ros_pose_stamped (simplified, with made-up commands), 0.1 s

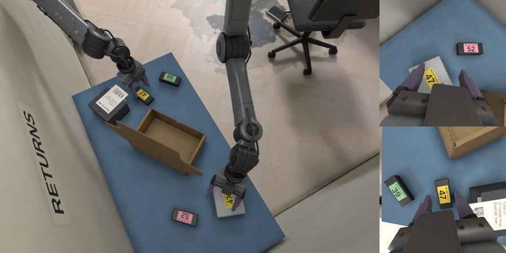R 323 -27 71, 8 26 -96, 95 -31 0, 58. L 613 440 81, 58 -3 -82, -5 -100 0, 86. Camera 726 384 988, -33 -16 -93, -39 92 -2
right_pose: {position: {x: 0.3233, y: -0.0266, z: 0.0709}, orientation: {x: -0.800, y: -0.584, z: -0.111, w: 0.080}}
right_gripper: {position: 0.0580}
left_pose: {position: {x: 0.6132, y: 0.4400, z: 0.0809}, orientation: {x: 0.953, y: -0.024, z: 0.302, w: 0.007}}
left_gripper: {position: 0.0862}

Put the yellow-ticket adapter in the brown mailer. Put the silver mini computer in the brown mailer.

right_pose: {position: {x: 0.3234, y: -0.0267, z: 0.0708}, orientation: {x: -0.800, y: -0.584, z: -0.110, w: 0.079}}
left_pose: {position: {x: 0.6504, y: 0.4629, z: 0.0665}, orientation: {x: 0.945, y: -0.024, z: 0.326, w: 0.007}}
